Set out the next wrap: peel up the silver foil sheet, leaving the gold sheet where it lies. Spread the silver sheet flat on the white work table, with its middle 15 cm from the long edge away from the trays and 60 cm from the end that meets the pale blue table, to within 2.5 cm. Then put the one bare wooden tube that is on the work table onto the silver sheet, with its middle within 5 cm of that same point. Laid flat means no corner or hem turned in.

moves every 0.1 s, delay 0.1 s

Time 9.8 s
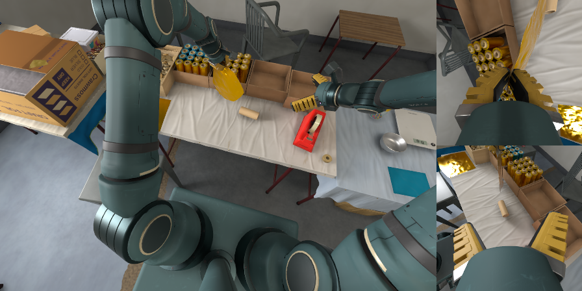C562 R572613362446557563564478574087e589523275 L505627416533587536441549435000e468538331

hold
hold
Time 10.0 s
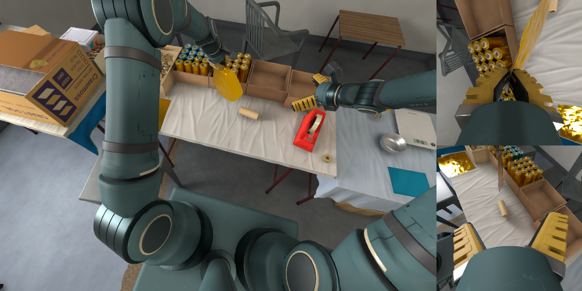C562 R572613362446557563564478574087e589523275 L505627416533587536441549435000e468538331

hold
hold
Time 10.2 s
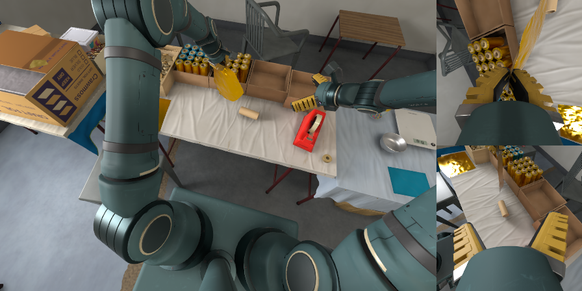C562 R572613362446557563564478574087e589523275 L505627416533587536441549435000e468538331

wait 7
L492504489502500499500
L483508477503500498500
